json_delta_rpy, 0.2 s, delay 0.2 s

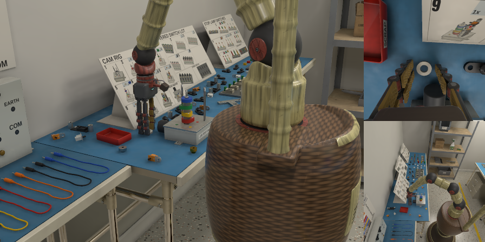R 560 -282 23, 0 1 -100, -2 -100 -1, 47. Base. Camera -191 1031 615, 39 -85 -35, -91 -41 -2

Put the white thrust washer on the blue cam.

{"arm": {"grip": 0.18}}
